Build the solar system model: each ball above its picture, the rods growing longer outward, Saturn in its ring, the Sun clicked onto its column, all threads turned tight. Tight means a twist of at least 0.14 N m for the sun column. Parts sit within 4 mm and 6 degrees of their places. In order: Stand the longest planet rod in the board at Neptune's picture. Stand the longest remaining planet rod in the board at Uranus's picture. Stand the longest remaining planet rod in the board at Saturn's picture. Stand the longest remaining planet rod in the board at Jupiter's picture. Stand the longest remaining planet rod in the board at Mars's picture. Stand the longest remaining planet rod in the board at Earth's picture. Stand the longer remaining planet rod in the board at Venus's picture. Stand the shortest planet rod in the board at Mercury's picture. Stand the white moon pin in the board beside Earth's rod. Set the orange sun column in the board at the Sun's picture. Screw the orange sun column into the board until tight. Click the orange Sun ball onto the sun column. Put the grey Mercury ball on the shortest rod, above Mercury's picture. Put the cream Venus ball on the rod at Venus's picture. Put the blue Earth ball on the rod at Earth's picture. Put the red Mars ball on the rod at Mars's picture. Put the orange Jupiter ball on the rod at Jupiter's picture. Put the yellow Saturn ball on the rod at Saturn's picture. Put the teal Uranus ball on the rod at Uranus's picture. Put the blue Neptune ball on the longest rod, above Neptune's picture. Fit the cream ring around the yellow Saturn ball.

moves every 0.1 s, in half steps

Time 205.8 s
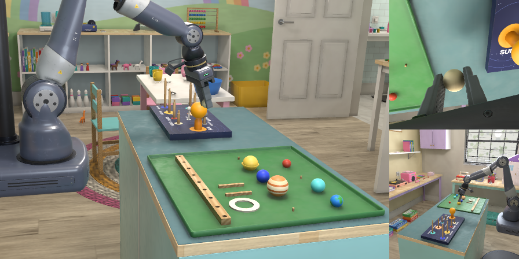C517 R511597635526596513455500589029e429497598

R452492600502474501500
R453494598502470501500
R454498592502468501500
R455500588502468501500
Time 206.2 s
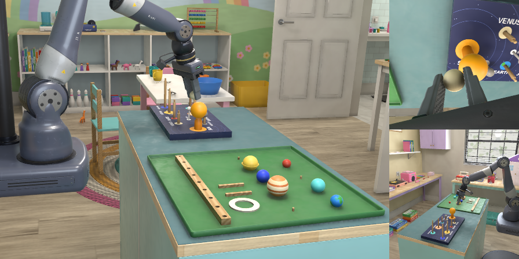C517 R501596656522596518436500577029e427498605

R459504581500472500500
R459514585500482500500
R458524587
R463542576
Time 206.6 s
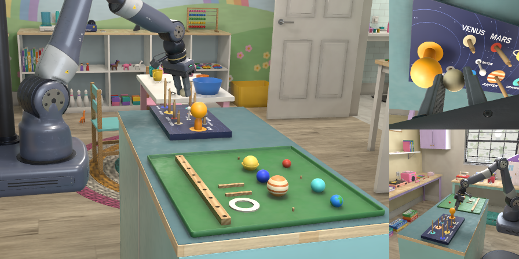C517 R492600675519596521426500568029e428500613

R473552556
R486548529
R495536508
R497518498
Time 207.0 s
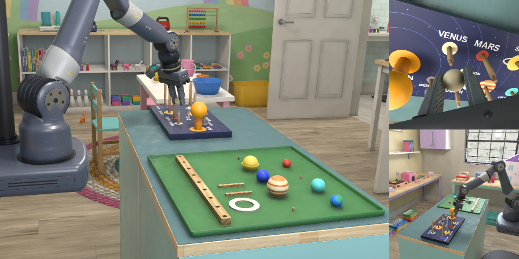C517 R488610684519596521426500568029e430505620

hold
R499498497
hold
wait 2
R501498496
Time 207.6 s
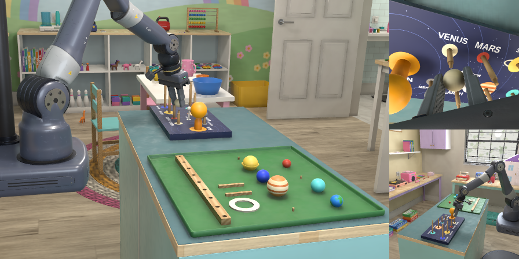C517 R488610683519596521426500568029e431505621

R501500496
R501500496
hold
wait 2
R499500497
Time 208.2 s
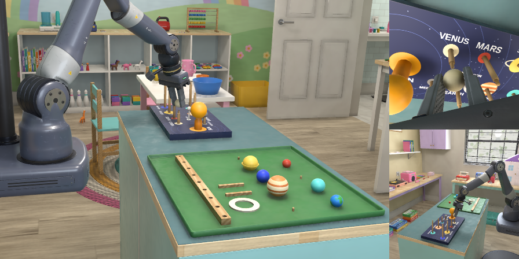C517 R488611683519596521426500568029e431505620

R501504498
R501510498
R500510500
R498510499
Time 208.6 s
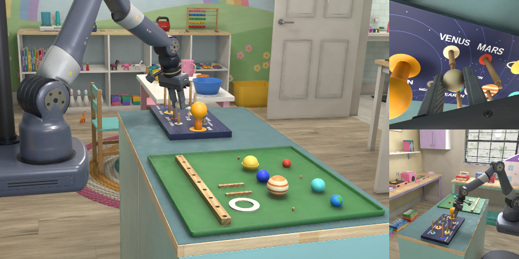C517 R489612683519596521426500568029e432505621

R499508497
R499508497
R499508497
R498510499
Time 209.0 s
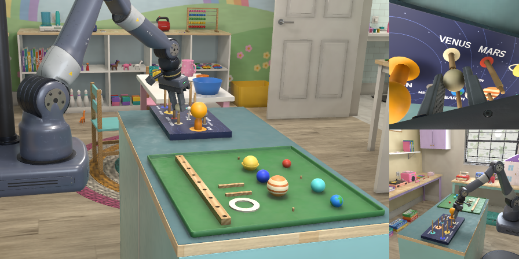C517 R489615683519596521426500568029e432506622

R498510499
R499508497
R499502497
hold
